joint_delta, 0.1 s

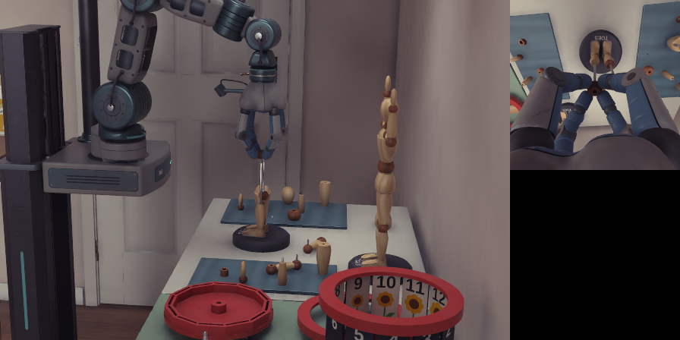R joints 69 -62 6 109 0 65 -48, 453 -200 228, 0 0 -100, 76 65 0, 18, tips 0 -19 157, 19 0 157, 0 18 157, -18 0 157. Torso joints 587. Base. Camera 620 -1902 631, -10 96 -25, 99 11 1

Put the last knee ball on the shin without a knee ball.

R500502503499499498500485t500507497i488500494m500488494r512500494 B500500500
